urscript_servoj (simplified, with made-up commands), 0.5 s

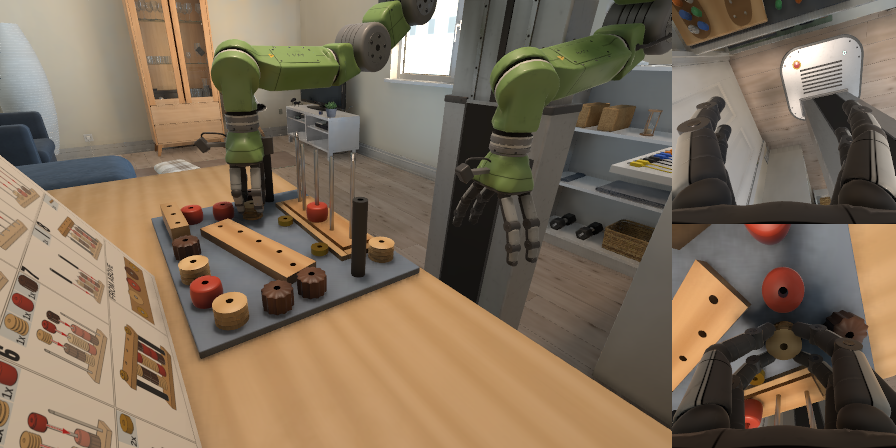R joints -9 -20 63 47 145 109 -91, 463 -134 821, 0 0 -100, -42 -91 0, 17, tips 19 -17 145, 18 17 145, -18 18 145, -18 -18 145. L joints -2 -65 25 121 29 -97 107, 141 196 808, 0 0 -100, -26 -97 0, 126, tips 18 74 147, 18 -74 147, -18 -74 147, -18 74 147. Torso joints 780. Base. Camera 665 528 1095, -47 -77 -43, -85 52 0
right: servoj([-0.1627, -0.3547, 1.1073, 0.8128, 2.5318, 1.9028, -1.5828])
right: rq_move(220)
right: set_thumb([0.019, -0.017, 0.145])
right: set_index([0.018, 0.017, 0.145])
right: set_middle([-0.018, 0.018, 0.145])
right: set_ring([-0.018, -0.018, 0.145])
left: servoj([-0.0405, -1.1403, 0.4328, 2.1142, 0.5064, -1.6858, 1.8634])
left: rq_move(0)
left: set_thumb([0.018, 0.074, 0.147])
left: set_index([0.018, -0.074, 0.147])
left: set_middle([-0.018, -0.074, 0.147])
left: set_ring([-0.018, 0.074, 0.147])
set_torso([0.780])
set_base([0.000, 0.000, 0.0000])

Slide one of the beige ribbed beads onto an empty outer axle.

right: servoj([-0.1801, -0.4080, 1.1997, 0.8489, 2.4754, 2.0106, -1.5944])
right: rq_move(253)
right: set_thumb([0.019, -0.004, 0.140])
right: set_index([0.018, -0.002, 0.137])
right: set_middle([-0.018, -0.001, 0.138])
right: set_ring([-0.018, 0.002, 0.137])
left: servoj([-0.0392, -1.1413, 0.4324, 2.1152, 0.5062, -1.6851, 1.8618])
set_base([0.000, 0.000, 0.0001])
